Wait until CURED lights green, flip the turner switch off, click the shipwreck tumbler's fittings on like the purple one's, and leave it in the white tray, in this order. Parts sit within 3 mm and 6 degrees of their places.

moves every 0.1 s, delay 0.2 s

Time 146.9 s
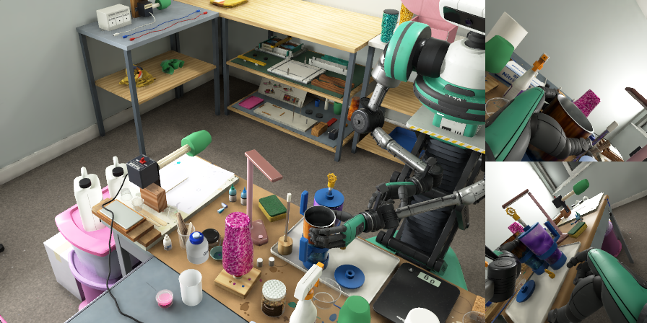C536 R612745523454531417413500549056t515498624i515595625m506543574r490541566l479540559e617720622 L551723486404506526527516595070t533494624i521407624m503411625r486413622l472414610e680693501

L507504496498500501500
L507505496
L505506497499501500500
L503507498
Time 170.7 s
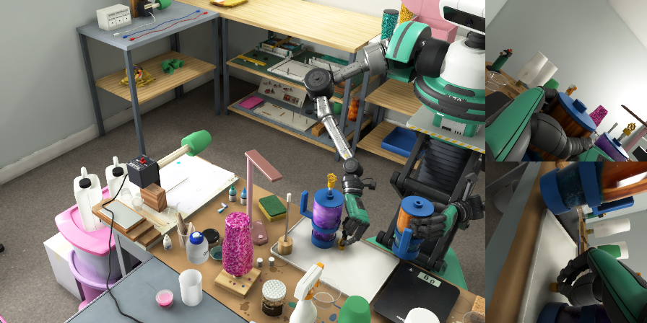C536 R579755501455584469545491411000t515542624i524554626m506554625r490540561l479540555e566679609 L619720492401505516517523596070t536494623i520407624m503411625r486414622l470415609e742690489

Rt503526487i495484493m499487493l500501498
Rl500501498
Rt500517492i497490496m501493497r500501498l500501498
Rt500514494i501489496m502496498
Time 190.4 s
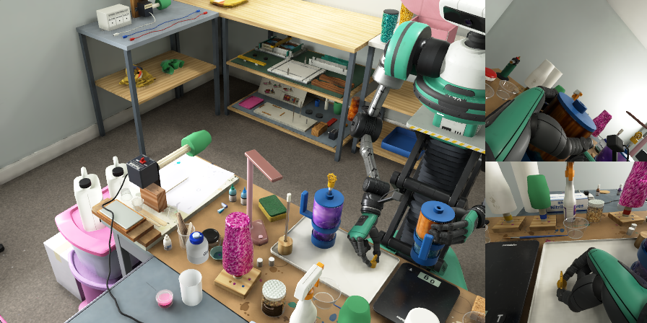C536 R595759483530579447414498449005t515534624i515562625m506545563r490543556l478542551e612719606 L630719485401505516517523596070t535494624i520407624m502411625r486414622l472415609e751682488

hold
R500500500 Lr501509499l500502500
hold
hold
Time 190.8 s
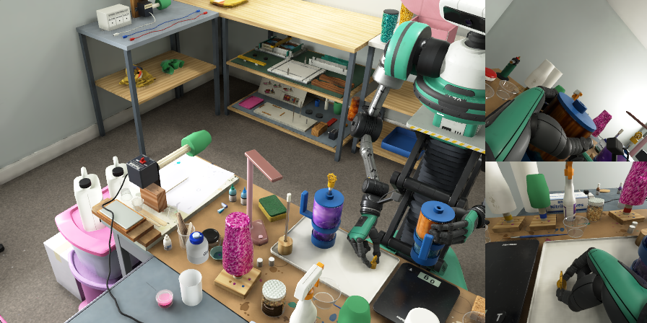C536 R595760483530579446414498449005t516533624i515562625m506545563r490543556l478542551e612719607 L630719485401505516517523596070t535494624i520407624m502411625r486414622l472415609e751682488

Ll500499500
R500500500
hold
R501501500 Ll501503501
hold
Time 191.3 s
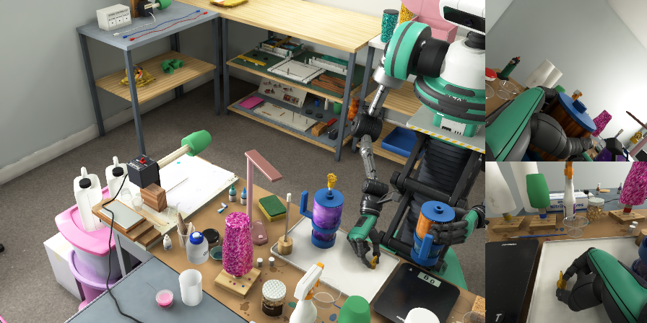C536 R595760483530579446414498449005t516534624i515562625m506545563r490543556l478542551e612719607 L630719485401505516517523596070t535494624i520407624m502411625r485414622l472414609e751682488

Lt494440481l497503501
hold
Ll497501500
hold
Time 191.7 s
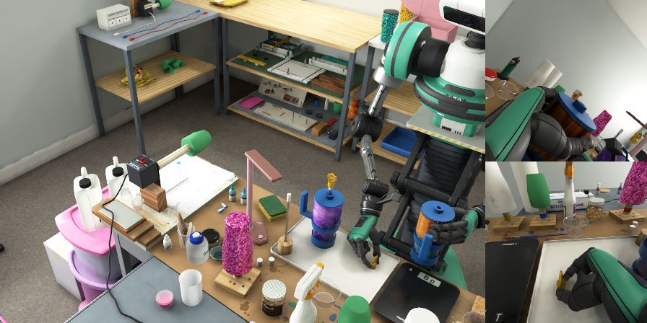C536 R595760483530579446414498449005t516534624i515562625m506545563r490543556l478542551e612719607 L630719485401505516517523596070t535494624i520407624m502411625r485414622l471415610e751682488

Rt499508497
Rt499506498i501493498 Ll501501500
Rt500502499i501497499
Rt500499500i500501500
Ri500501500
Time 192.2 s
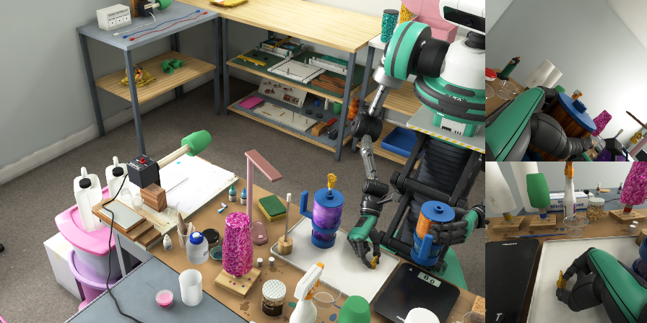C536 R595760483530579446414498449005t516534624i515562625m506545563r490543556l478542551e612719607 L630719485401505516517523596070t536494623i520407624m502411625r485414622l469416610e751682488

Rt500498500i499502500
R500500500t500497500i500502500
Rt500493500i500506500m500500502r500499501l500499501
Rt500488500i500511500m500498504r500500503
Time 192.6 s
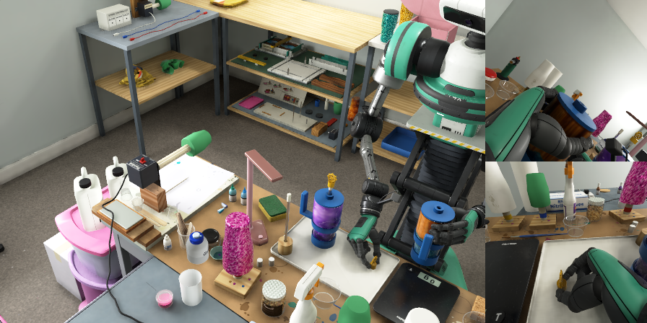C536 R595761483530579446414498449008t516532624i515564625m506545563r490543556l478542551e612719607 L630719485401505516517523596070t536494623i520407624m502411625r485414622l469416610e751682488

Rt500485500i500514500m500498507r500499504l501498505
Rt499488500i500510500m500499507r500500505l501499504
Rm500500506r500498506l501498504 Ll502500500
Ri500501500m500501504r500499503l501498503
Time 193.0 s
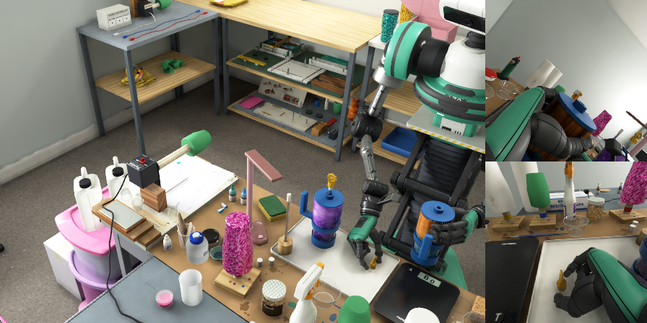C536 R595761483530579446414498449023t516521624i515575625m506543567r490543558l478540552e612719606 L630719485401505516517523596070t536494623i520407624m502411625r485414622l469416610e751682488

Rm500501503r500500502l501499503
Rr500500502 Ll500502500
R500499501
R500495501l500501501
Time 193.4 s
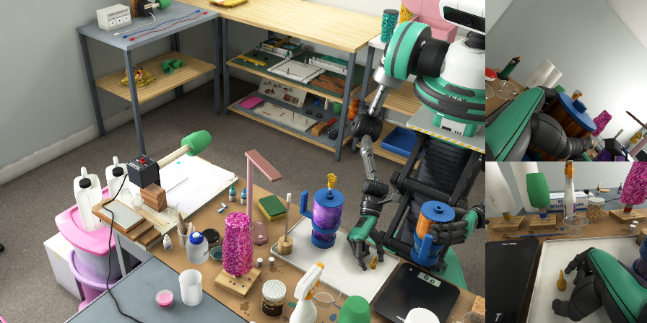C536 R595761483530579446414498449032t515514624i515579625m506544574r490541564l479538558e612719606 L630719485401505516517523596070t536494623i520407624m502411625r485414622l471415610e751682488

R500490501r500499501 Lm502520497l500499500
R500485500
R500481500l500500501e493498501
R500477501500498502500 Ll502502500
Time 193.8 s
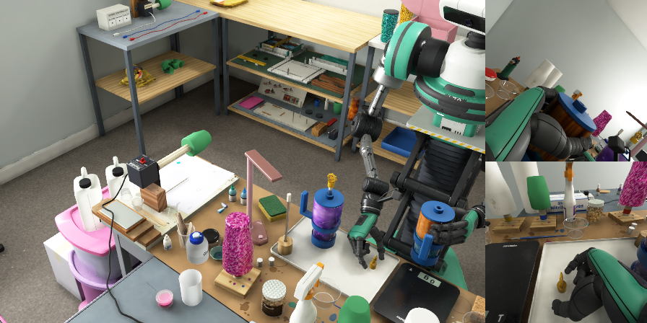C536 R595758483530579446414498449033t515514624i515579625m506544574r490541566l479539559e612719607 L630719485401505516517523596070t536494623i520407624m502411625r485414622l470415609e751682488

R500475502500496503500
R499477503501495504500 Ll499502500
R499480503501494505500 Lt494440481l497500500
R500486503500494505500
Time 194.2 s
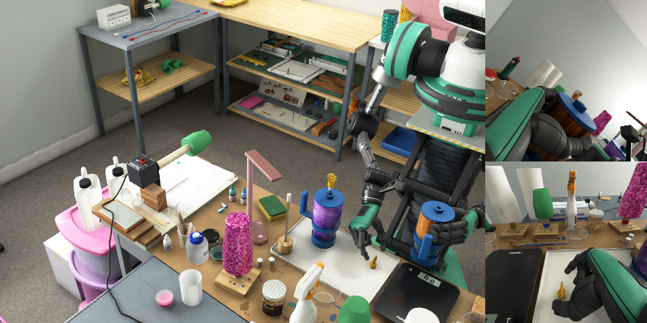C536 R595748484529580447416495446033t515514624i515579625m506544574r490540566l479539560e609718608 L630719485401505516517523596070t536494623i520407624m502412625r485414622l472415609e751682488

R500490503500495504500 Ll499498500
R500495502500497503500 Ll503499500
hold
Ll503503501
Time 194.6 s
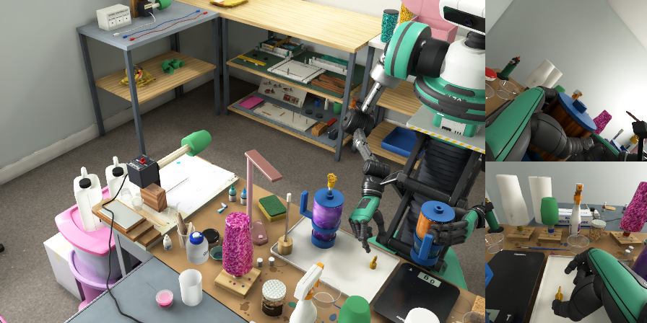C536 R595743485528582450421490440033t515514624i515579625m506544574r490540566l479539560e605717609 L630719485401505516517523596070t536494623i520407624m502411625r485414622l469414609e751682488

R500499500
hold
Rt500498501i501504501m500500504 Li500541495l497501500
Rt500490502i503513502m499505523
Rt500481500i505520500m498525542
Rt500478498i506519498m497548544
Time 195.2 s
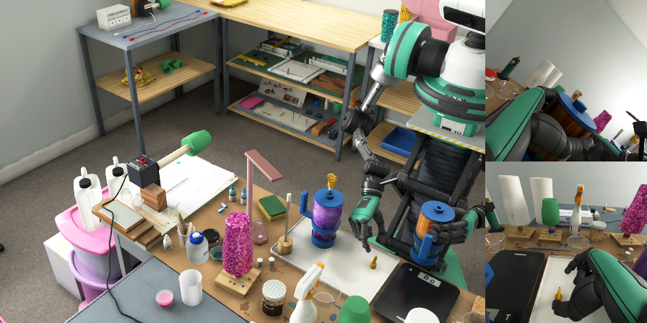C536 R595743485527582450421490440033t515513624i515580626m506544575r490540566l479539560e604716609 L630719485401505516517523596069t536494623i520407624m502412625r485414622l472415610e751682488

Rt500483497i506514497m498554528
Rm503539509
Rm503521501
hold
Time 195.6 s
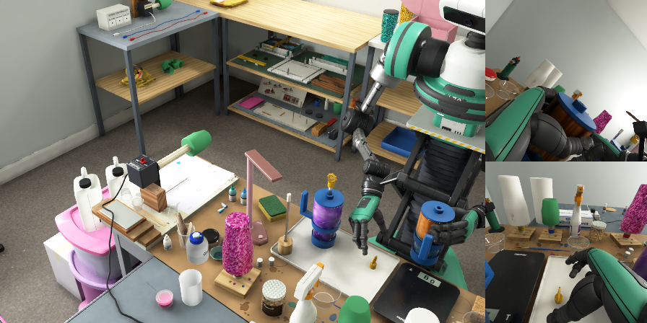C536 R595743485527582450421490440087t515491624i522602625m503585624r490540566l479539560e604716609 L630719485401505516517523596069t536494623i520407624m502412625r485414622l469416610e751682488

hold
R500500500500497502500t500504501i500497501m500498500
R500500500500495504500t500512501i500489501m500492500
R500499500501492507500t500517501i500484501m500488500 Lt493440481l501500500
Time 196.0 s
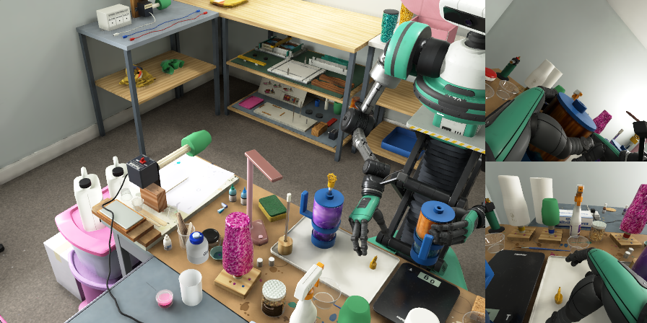C536 R595743485528582450421490440096t515488623i524606624m506606625r490540566l479539560e604716609 L630719485401505516517523596069t536494623i520407624m502412625r485414622l469416610e751682488

R501499499501489509500t500514500i500487500m500488500
R501499499500487511500t500513500i500489500m500488500
R501500500500486512500t500513500i500488500m500488500
R501500500501486512500t500513500i500487500m500488500
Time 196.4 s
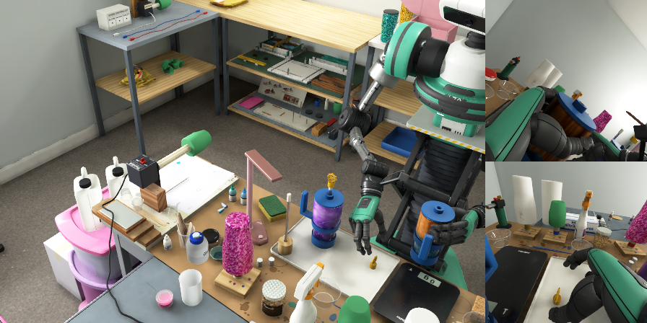C536 R595743484525586455432482429072t515505624i524590625m506593625r490540566l479539560e599714609 L630719485401505516517523596069t536494623i520407624m502412625r485414622l470415610e751682488

R501499499501486512500t500512500i500488500m500488500
R501499499500486512500t500509500i500493500m500488500
R502500499500485512500t500502500i500495500m500490500
R502500499501485512500t500501500i500496500m500495500
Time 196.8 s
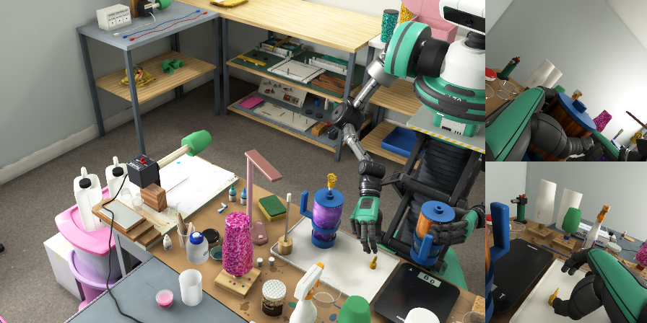C536 R595743484518589459449473418046t515518624i524576625m506580625r490540566l479539560e593711609 L630719485401505516517523596069t536494623i520407624m502412625r485414622l470415610e751682488

R501499500501486512500t500499500i500499500m501500500
R501499500501486512500t500505499i500497499m500499499r500500499l500500499e482484496
R502500499500485512500t500502500i500499500m500499500r499500500l501500500
R502500499500485512500t500503500i500498500m500498500r500500499l500500499
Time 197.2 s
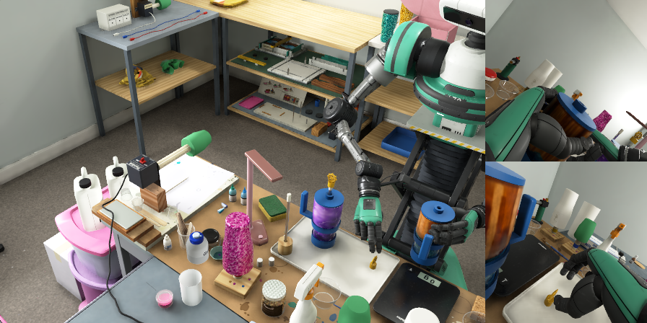C536 R595743484510592463473467410035t515521624i524571625m506572625r490540566l479539560e587706608 L630719485401505516517523596069t536494623i520407624m502412625r485414622l470415610e751682488

R502500500501486511500t500500501i500501501r500500501l500500501
R501499500501486511500t500502500i500499500m500499500r501500500l500501500
R502500500501485512500t500499500i500501500r500500501l500500501
R502500500500485512500
